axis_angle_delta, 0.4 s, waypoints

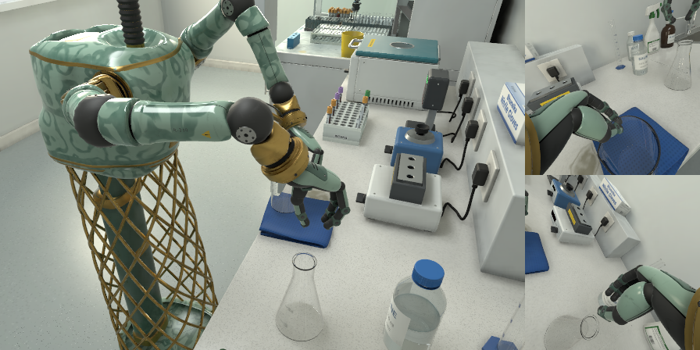R 532 -264 208, 0 1 -100, 88 47 1, 19, tips 13 24 104, 17 55 105, 3 55 105. L 444 -7 104, -5 -49 -87, -99 11 0, 0, tips 13 -36 104, 18 -46 105, 2 -43 104. Camera 612 -717 582, -29 79 -55, 94 34 0

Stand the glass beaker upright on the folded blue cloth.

right position: 0.6 -2.2 -4.0; rotation: -0.71 0.14 -0.69 1.4; gripper: 1.8; thumb: 0.0 0.0 0.0; index: 0.0 0.1 0.0; middle: 0.0 0.0 0.0
left position: 0.0 0.0 0.0; rotation: -0.74 0.65 -0.17 0.1; gripper: 0.0; thumb: 0.3 -3.1 -1.9; index: -0.2 2.1 -1.2; middle: 0.3 1.2 -0.7
